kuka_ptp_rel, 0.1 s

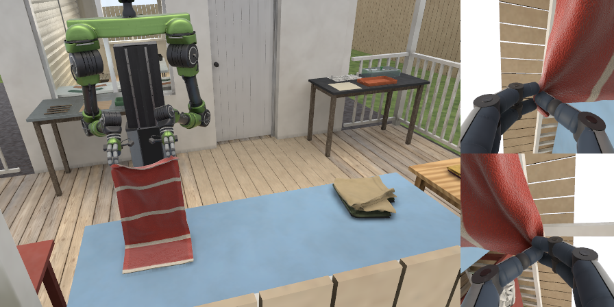R joints -25 -27 144 -15 -84 23, 449 -141 1213, 97 0 -23, 23 0 97, 0, tips 0 -2 140, 12 2 143, -12 7 146. L joints -37 -23 142 -21 -89 32, 448 95 1214, 97 0 -23, -23 0 -97, 0, tips 0 6 142, 12 -6 144, -12 -6 145. Torso joints 820. Base. Camera 1739 72 1857, -87 19 -45, 23 97 -4

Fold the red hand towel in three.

R: PTP_REL {A1 -1.16, A2 -1.25, A3 -0.22, A4 -0.15, A5 -0.25, A6 1.25}
L: PTP_REL {A1 -1.22, A2 -1.35, A3 -0.16, A4 0.20, A5 0.04, A6 1.58}
L: GRIP(0.4)
